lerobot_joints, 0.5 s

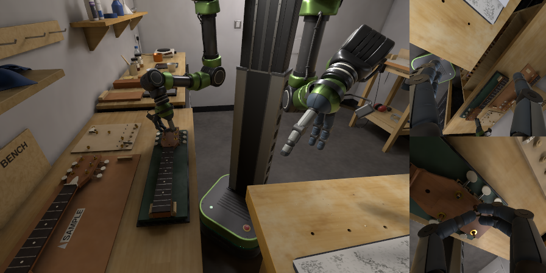R joints 12 -14 119 30 -108 88, 360 -253 65, -1 -19 -98, -3 -98 19, 2, tips 0 -11 129, 12 8 131, -12 8 130. L joints 32 -3 141 40 -92 149, 441 323 273, 27 -9 -96, 91 -31 29, 126, tips 0 75 145, 12 -74 147, -12 -74 147. Torso joints 756. Base. Camera 880 360 557, -67 -49 -56, -58 81 -2
{"right_j1.pos": 12.1, "right_j2.pos": -14.3, "right_j3.pos": 119.5, "right_j4.pos": 30.2, "right_j5.pos": -108.3, "right_j6.pos": 88.2, "right_grip.pos": 2, "right_thumb_x.pos": 0.0, "right_thumb_y.pos": -11.3, "right_thumb_z.pos": 129.3, "right_index_x.pos": 11.5, "right_index_y.pos": 7.8, "right_index_z.pos": 130.8, "right_middle_x.pos": -11.5, "right_middle_y.pos": 8.0, "right_middle_z.pos": 130.4, "left_j1.pos": 31.8, "left_j2.pos": -3.4, "left_j3.pos": 140.7, "left_j4.pos": 40.3, "left_j5.pos": -92.3, "left_j6.pos": 148.6, "left_grip.pos": 100, "left_thumb_x.pos": 0.0, "left_thumb_y.pos": 75.2, "left_thumb_z.pos": 145.4, "left_index_x.pos": 11.5, "left_index_y.pos": -74.1, "left_index_z.pos": 146.5, "left_middle_x.pos": -11.5, "left_middle_y.pos": -74.1, "left_middle_z.pos": 146.5, "t1.pos": 755.8, "forward.pos": 0.0, "left.pos": 0.0, "turn_left.pos": 0.0}

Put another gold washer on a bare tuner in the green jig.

{"right_j1.pos": 11.7, "right_j2.pos": -14.8, "right_j3.pos": 117.1, "right_j4.pos": 29.6, "right_j5.pos": -105.5, "right_j6.pos": 87.2, "right_grip.pos": 0, "right_thumb_x.pos": 0.0, "right_thumb_y.pos": -10.4, "right_thumb_z.pos": 128.9, "right_index_x.pos": 11.5, "right_index_y.pos": 7.4, "right_index_z.pos": 130.5, "right_middle_x.pos": -11.5, "right_middle_y.pos": 6.9, "right_middle_z.pos": 129.6, "left_j1.pos": 31.8, "left_j2.pos": -3.4, "left_j3.pos": 140.7, "left_j4.pos": 40.3, "left_j5.pos": -92.3, "left_j6.pos": 148.5, "left_grip.pos": 100, "left_thumb_x.pos": 0.0, "left_thumb_y.pos": 75.2, "left_thumb_z.pos": 145.4, "left_index_x.pos": 11.5, "left_index_y.pos": -74.1, "left_index_z.pos": 146.5, "left_middle_x.pos": -11.5, "left_middle_y.pos": -74.1, "left_middle_z.pos": 146.5, "t1.pos": 755.8, "forward.pos": 0.0, "left.pos": 0.0, "turn_left.pos": 0.0}
